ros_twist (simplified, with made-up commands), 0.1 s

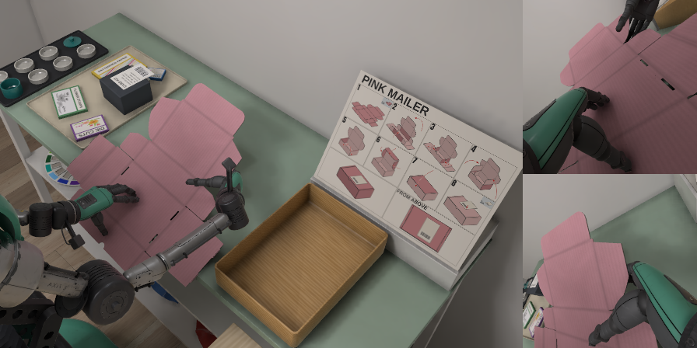R 576 -124 904, -8 93 -36, 94 -6 -34, 96, tips 15 -12 123, 21 106 124, 4 106 125, -13 107 122, -28 104 102. L 379 16 808, 42 -2 -91, -90 5 -42, 96, tips 16 12 123, 21 -106 124, 4 -107 125, -13 -107 122, -28 -104 102. Base. Camera -13 -837 1947, 49 44 -75, 67 -74 0

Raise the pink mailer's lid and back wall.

right_twist: {linear: {x: -0.009, y: 0.001, z: 0.014}, angular: {x: 0.00, y: 0.00, z: 0.00}}
right_gripper: {position: 0.096}
right_thumb: {thumb_x: 0.000, thumb_y: 0.000, thumb_z: 0.000}
right_index: {index_x: 0.000, index_y: 0.000, index_z: 0.000}
right_middle: {middle_x: 0.000, middle_y: 0.000, middle_z: 0.000}
right_ring: {ring_x: 0.000, ring_y: 0.000, ring_z: 0.000}
right_little: {little_x: 0.000, little_y: 0.000, little_z: 0.000}
left_twist: {linear: {x: 0.005, y: 0.001, z: 0.008}, angular: {x: 0.05, y: 0.72, z: 0.01}}
left_gripper: {position: 0.096}
left_thumb: {thumb_x: 0.000, thumb_y: 0.000, thumb_z: 0.000}
left_index: {index_x: 0.000, index_y: 0.000, index_z: 0.000}
left_middle: {middle_x: 0.000, middle_y: 0.000, middle_z: 0.000}
left_ring: {ring_x: 0.000, ring_y: 0.000, ring_z: 0.000}
left_little: {little_x: 0.000, little_y: 0.000, little_z: 0.000}
cmd_vel: {linear: {x: 0.000, y: 0.000}, angular: {z: 0.00}}
